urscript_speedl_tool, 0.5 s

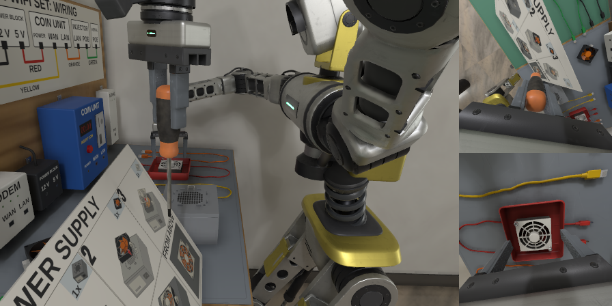R -195 373 984, 0 100 0, -98 0 -19, 97. L -78 94 396, 1 100 2, -77 0 64, 29. Base. Camera 447, 2 34 94, 100 -6 0

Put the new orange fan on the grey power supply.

speedl(in_tool([0.111, 0.063, -0.035, -0.01, 0.01, -1.41]), a=5) # right
rq_move(17) # right
speedl(in_tool([0.000, 0.000, 0.000, 0.00, 0.00, 0.00]), a=5) # left
rq_move(255) # left
set_base([0.000, 0.000, 0.000])
